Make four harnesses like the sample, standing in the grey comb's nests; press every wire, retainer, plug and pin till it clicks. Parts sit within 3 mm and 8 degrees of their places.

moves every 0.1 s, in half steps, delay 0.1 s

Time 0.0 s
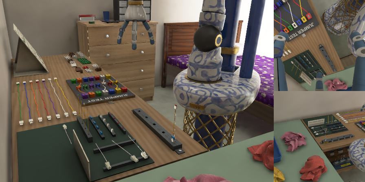C520 R501539507500600500584500446142t500418647i571541647m429541647e577449514

hold
R505504476500510500500
R511510442500528500500
R516514410500542500500
R519518397500548500500
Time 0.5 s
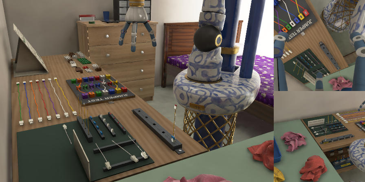C520 R502540500500600501576500435142t500418647i571541647m429541647e577449513

R520520391498552499500
R520520391498552499500
R519518389498552500500
R521518388498554500500
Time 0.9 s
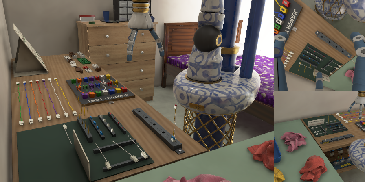C520 R506544477500600501547501412142t500418647i571541647m429541647e573449508

R521518388498552499500
R519518389498552499500
R519518395498550500500
R517516406498544500500
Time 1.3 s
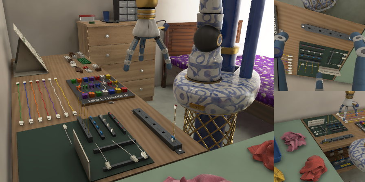C520 R510548454500600501511501401142t500418647i571541647m429541647e567449500

R513512433498530500500
R505506470498514499500
hold
R498498500498500500500
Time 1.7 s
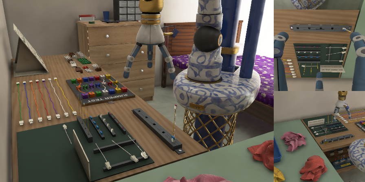C520 R512550443501600501492501400142t500418647i571541647m429541647e563450492

hold
hold
R495514489492506494500t500506500i495497500m505497500
R488538468482514486500t500512500i490494500m510494500
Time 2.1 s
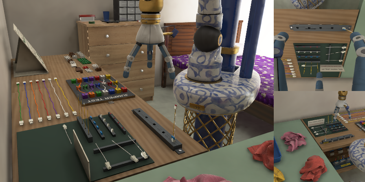C520 R512550442500600500492500400142t500418647i571541647m429541647e564450492

R482560451474520477500t500511500i490494500m510494500
R481572443469524474500t500509499i491495499m509495499
R478576441467528473500t500506500i491495500m509495500
R478576439465528471500t500505500i490495500m510495500
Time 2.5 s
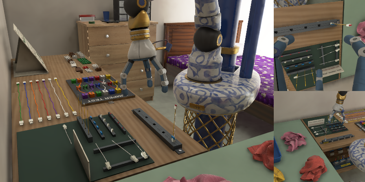C520 R509563431515597480476484404119t500432647i558533647m442533647e554454484

R479578437465528471500t500506500i490494500m510494500
R480578439465528471500t500507500i490494500m510494500
R482578441465528471500t500508500i490494500m510494500
R482578441465528471500t500508500i490494500m510494500
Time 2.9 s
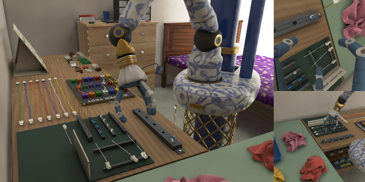C520 R505579418528584454453470417096t500440647i546527647m454527647e535464476

R488570449472522478500t500508500i490494500m510494500
R495558460483514488500t500508500i490494500m510494500
R502538475490508494500t500508500i489494500m511494500
Rt500510500i489494500m511494500
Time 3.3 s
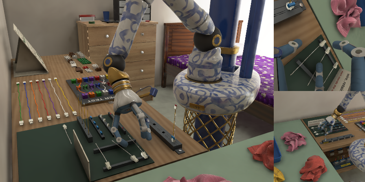C520 R503592407532571437438465429072t500450647i535520647m465520647e518478474

Rt500512500i489494500m511494500
R500500502t500512500i489494500m511494500
Rt500512500i489493500m511493500
R500500500t500513500i489493500m511493500
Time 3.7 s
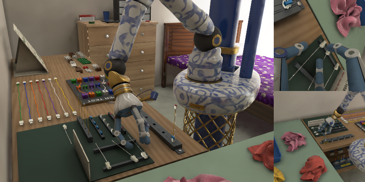C520 R503593407531570436437465431043t500463647i522513647m478513647e517480474

Rt500512500i495497500m505497500
Rt500513499i495497499m505497499
Rt500512499
Rt500507497i488493494m512493494
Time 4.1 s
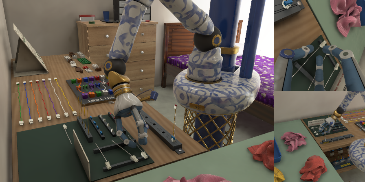C520 R503593407531570436437465431020t500479646i514508647m486508647e516480474

Rt500501500i499500500m501500500
Rt500501500i499500499m501500499
Rt500510496i490494494m510494494
Rt500500501i503501501m497501501
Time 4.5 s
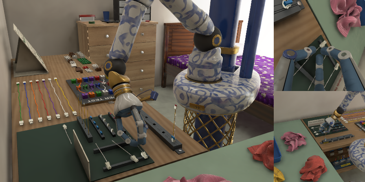C520 R503593407531570436437465431011t500484646i510506645m490506645e516480474

Rt500500501i500500501m500500501
R500508500t500496503i506505504m494505504
R500522500t500502499i497499499m503499499
R500526498t500502499i498499499m502499499
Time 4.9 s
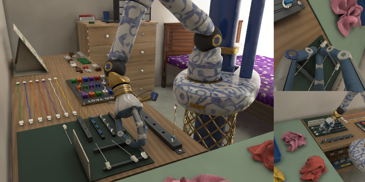C520 R503594407531570436437465431010t500485646i510506646m490506646e516481474

R502514500t500504501i497498501m503498501
R502502500t500502502
Rt500503501
Rt500505500i496498500m504498500
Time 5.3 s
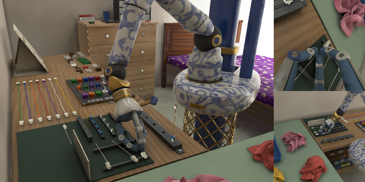C520 R503597406531570436437465431004t500489647i508505647m492505647e514483473

Rt500506500i496498500m504498500
Rt500503500m502499500
Rt500503498i496497497m505497497
Ri496497496m505496496
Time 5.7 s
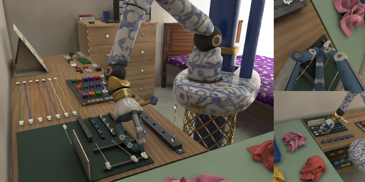C520 R503597406531570436437465431000t500492648i506504648m493505648e514483473

hold
R500494500t500503498i497499498m503496497
R500484500
R500476500
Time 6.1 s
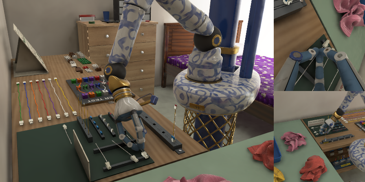C520 R503596406531570436437465431000t500491647i504502645m494504646e515483473

R500474500
R500480500
hold
hold
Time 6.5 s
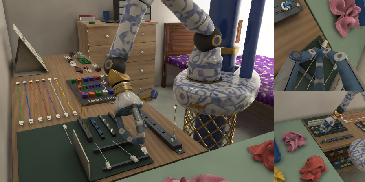C520 R503591406531570436437465431000t500491647i504502645m494504646e517479474

R500500500i500499500
hold
R503490503504504499500
R506474507513512495500
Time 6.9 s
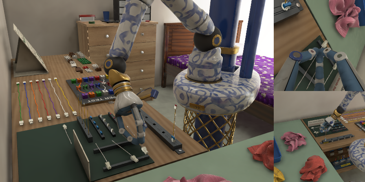C520 R503591406531570436437465431000t500491647i504502645m494504646e517479474

R511466510525522492500
R516476515537530489500
R518486516540536489500
R518490516542536486500
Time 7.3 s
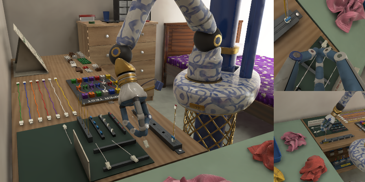C520 R506586409526580446424483438000t500491647i504502645m494504646e526472472

R516488517542536486500
R516488517542536486500m502496498
R518490516542536486500
R518492516544538486500
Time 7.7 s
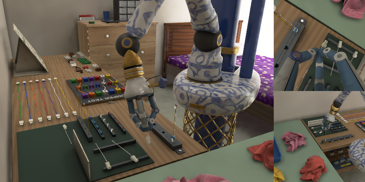C520 R509584414523591465409507458000t500491647i504502645m494504646e538467467

R518492516544538488500
R519492518542536486500
R516492517542536486500
R516492517542536486500
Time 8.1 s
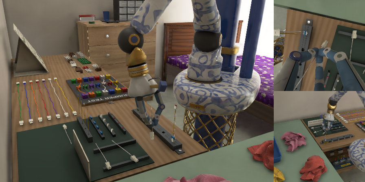C520 R513583418526596488404525489000t500491647i504502645m494504646e546468460

R516492517544536486500
R516492517542536486500
R516494517542536486500
R517494519542536486500e501536461
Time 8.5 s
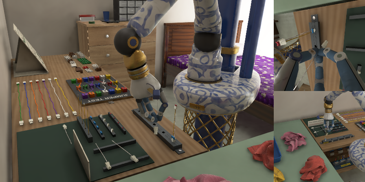C520 R517581422535593509408533523000t500491647i504502645m494504646e549472452

R516494517542536486500
R516494517542536486500
R514508517535530490500
R511530514523520493500
